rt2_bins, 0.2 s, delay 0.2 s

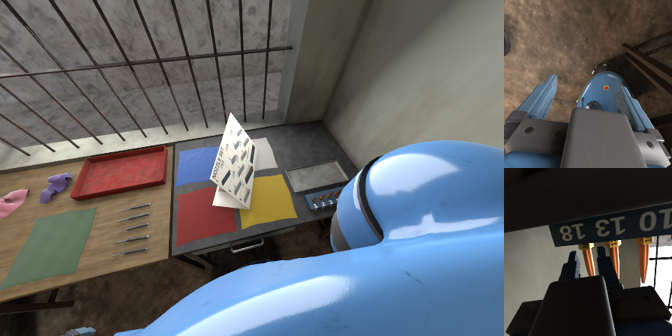R 223 -743 902, 91 -38 -16, 39 92 0, 30. L 179 550 883, 0 0 -100, 71 -71 0, 94. Base. Head -25 54. Camera 96 -30 1661, 53 -24 -81, -41 -91 0

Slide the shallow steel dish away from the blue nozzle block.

0 126 128 134 128 128 128 175 128 128 128 128 128 128 0 128 128 128 128 128
